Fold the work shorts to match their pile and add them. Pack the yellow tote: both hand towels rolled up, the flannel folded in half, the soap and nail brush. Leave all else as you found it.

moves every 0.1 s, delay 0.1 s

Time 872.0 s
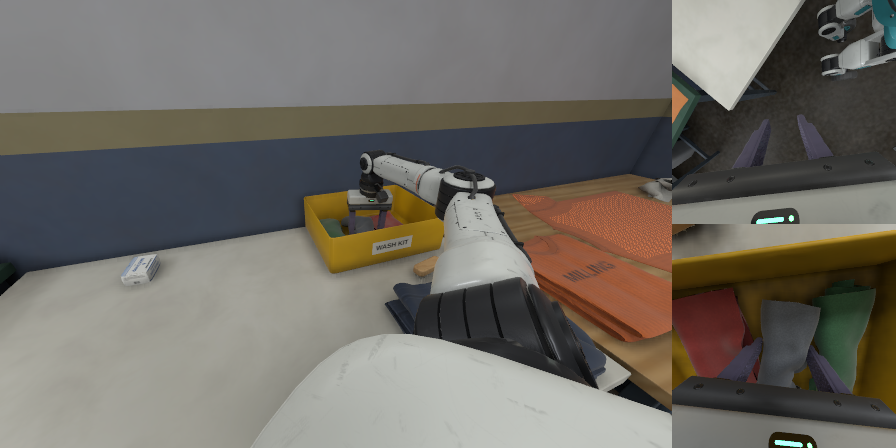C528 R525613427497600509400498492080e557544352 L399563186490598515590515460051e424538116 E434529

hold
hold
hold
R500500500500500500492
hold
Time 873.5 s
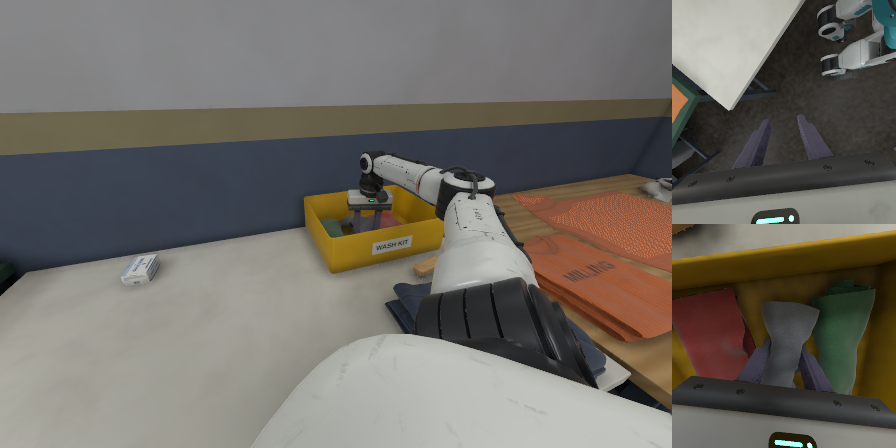C528 R525613427497600509400497492049e557544352 L399563187490598515590515460051e424538116 E434529

R500500500500500500492
hold
hold
R500500500500500500492
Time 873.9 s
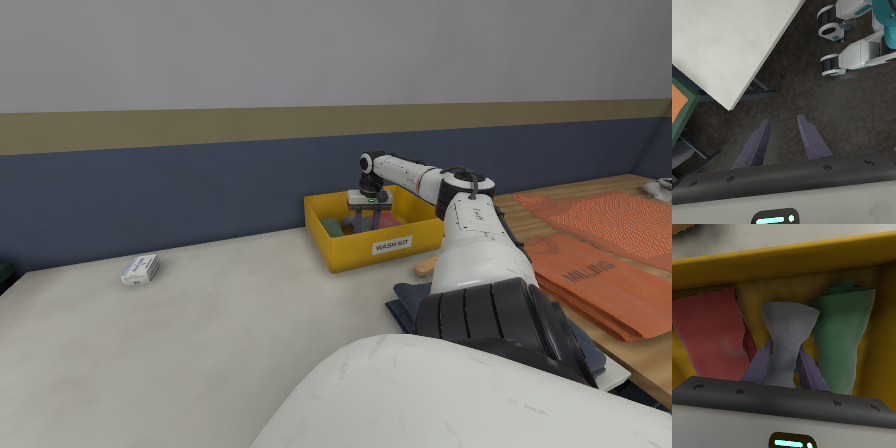C528 R525613427497600509400497492041e557544352 L399563187490598515590515460051e424538116 E434529

hold
hold
R500500500500500500490
R500500500500500499490
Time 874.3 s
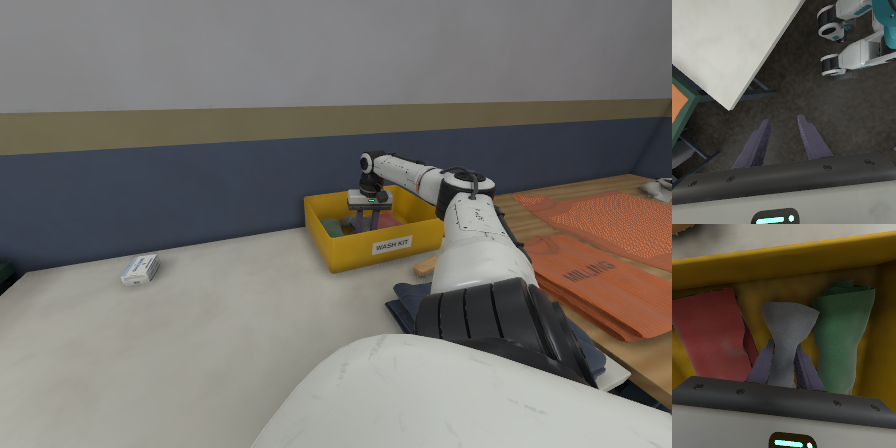C528 R525613427497600509400497492026e557544352 L399563186490598515590515460051e424538116 E434529

hold
R500498500500499500500
R501495499
R501493499500499500500
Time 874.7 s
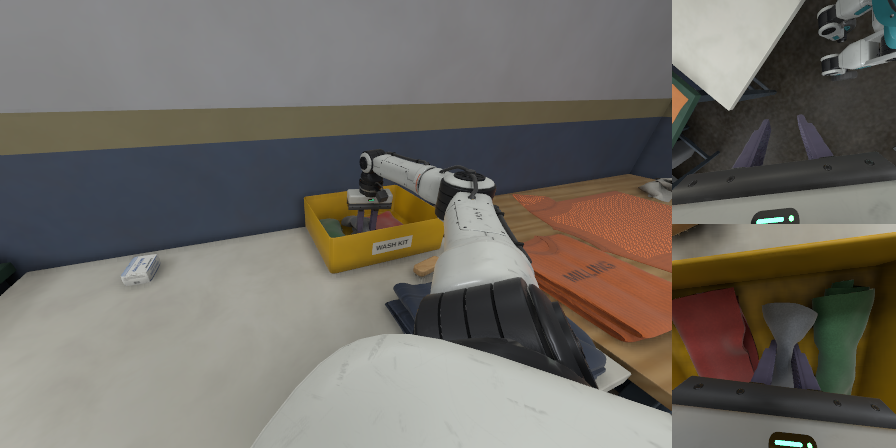C528 R525612427497600509400498491025e557544352 L399563186490598515590515460051e424538116 E434529

R500493499500498500504
R500495496500496500500
R501497494499495499500
R502499493498494499500
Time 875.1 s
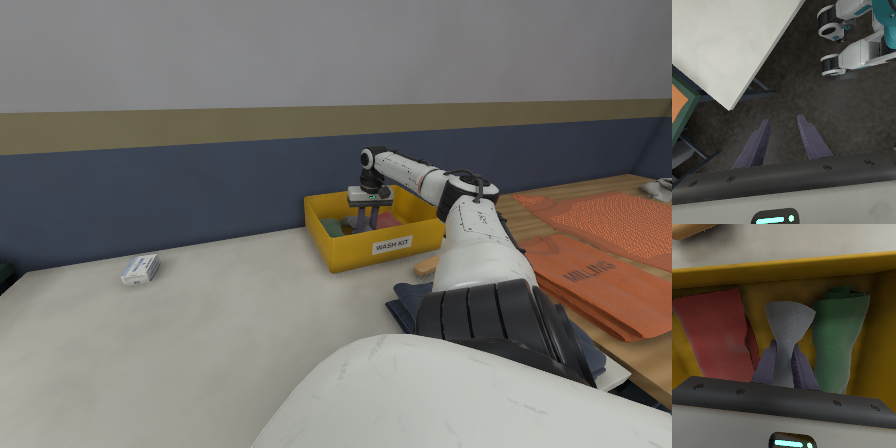C528 R525609426497600509401498487025e558546352 L399563186490598515590515460051e424538116 E434529

R501498493498494499500
R501498493499494499496
R501498493499493499500
R502498492498494499500
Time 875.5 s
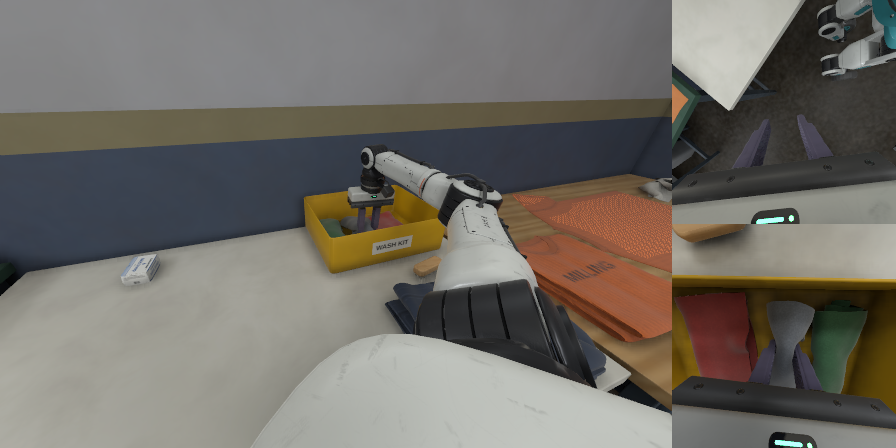C528 R526609423498600507402499478029e560548351 L399563186490598515590515460051e424538116 E434529

R502498493498494499500
R501498493498494499500
R501498493499494499500
hold
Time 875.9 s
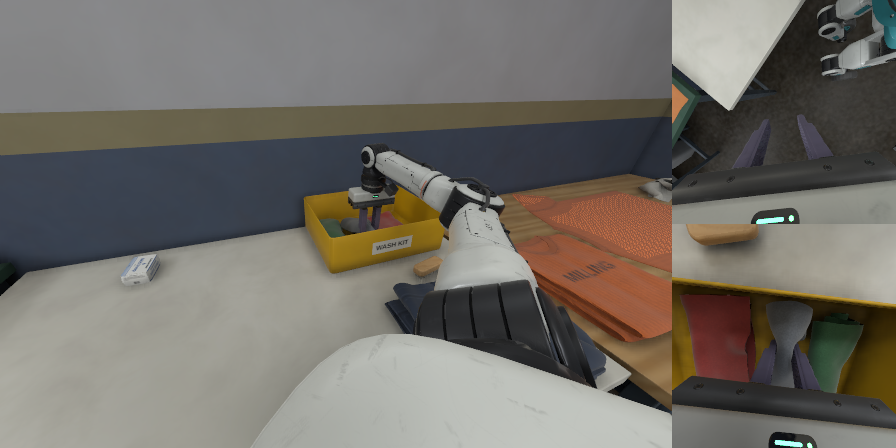C528 R526608420499600504405500469026e560549350 L399563186490598515590515459051e424538116 E434529

hold
hold
hold
R500503500e501497500
R501506500
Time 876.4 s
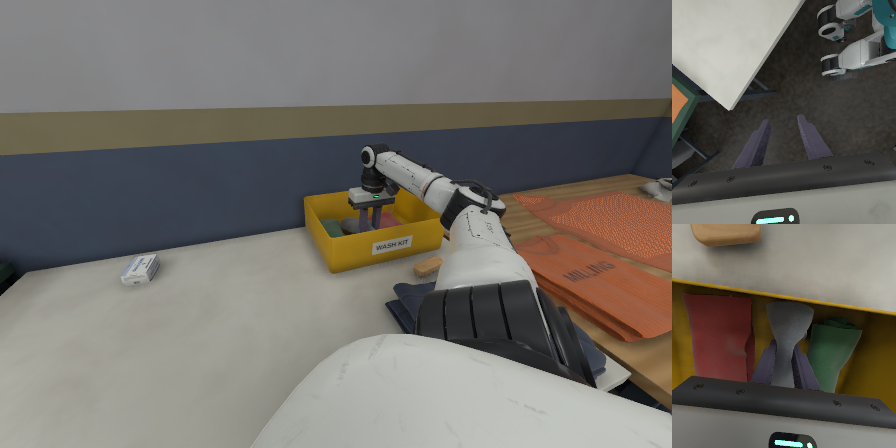C528 R527607419499600504406500467026e561550350 L399563187490598515590515459051e424538116 E434529

R501507500
R500506500
R500506500
R501506500501500501510
